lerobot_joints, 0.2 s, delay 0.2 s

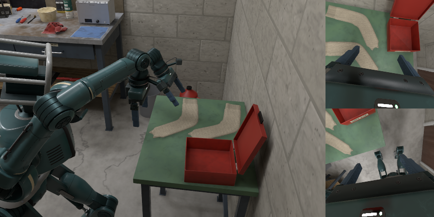R joints 144 -10 -116 56 -28 97 -124, 408 82 1125, 0 0 -100, 0 -100 0, 110. L joints 85 67 -50 105 80 -92 29, 509 348 1043, 59 -8 -80, -9 -100 3, 110. Torso joints 264. Base. Camera 650 -737 1743, -16 80 -57, 98 20 0
{"right_j1.pos": 143.6, "right_j2.pos": -9.9, "right_j3.pos": -116.4, "right_j4.pos": 55.5, "right_j5.pos": -28.2, "right_j6.pos": 97.4, "right_j7.pos": -123.7, "right_grip.pos": 100, "left_j1.pos": 84.8, "left_j2.pos": 67.1, "left_j3.pos": -50.2, "left_j4.pos": 105.4, "left_j5.pos": 79.8, "left_j6.pos": -92.1, "left_j7.pos": 29.5, "left_grip.pos": 100, "t1.pos": 263.9, "forward.pos": 0.0, "left.pos": 0.0, "turn_left.pos": 0.0}

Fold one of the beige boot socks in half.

{"right_j1.pos": 143.6, "right_j2.pos": -10.0, "right_j3.pos": -116.4, "right_j4.pos": 55.4, "right_j5.pos": -28.3, "right_j6.pos": 97.4, "right_j7.pos": -123.7, "right_grip.pos": 100, "left_j1.pos": 84.8, "left_j2.pos": 67.2, "left_j3.pos": -50.2, "left_j4.pos": 105.4, "left_j5.pos": 79.8, "left_j6.pos": -92.0, "left_j7.pos": 29.5, "left_grip.pos": 100, "t1.pos": 263.9, "forward.pos": 18.9, "left.pos": 71.7, "turn_left.pos": 0.0}
